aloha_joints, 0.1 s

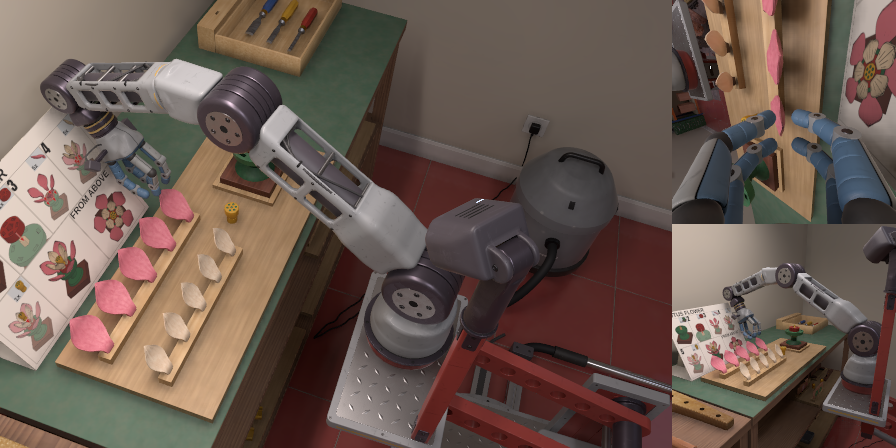R joints 9 54 59 -3 102 -6, 878 -102 116, -57 3 -82, 82 -4 -57, 17, tips 19 -16 146, 18 17 147, -18 16 147, -18 -16 147. Torso joints 352. Base. Camera 356 687 1147, 11 -62 -78, -96 -28 9
[0.151, 0.939, 1.029, -0.058, 1.777, -0.099, 0.13, 0.019, -0.016, 0.146, 0.018, 0.017, 0.147, -0.018, 0.016, 0.147, -0.018, -0.016, 0.147, 0.352, 0.000, 0.000, 0.000]

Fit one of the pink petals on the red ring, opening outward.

[0.153, 0.931, 1.058, -0.059, 1.755, -0.099, 0.13, 0.018, -0.016, 0.147, 0.018, 0.016, 0.147, -0.018, 0.017, 0.147, -0.018, -0.016, 0.147, 0.352, 0.000, 0.000, 0.000]
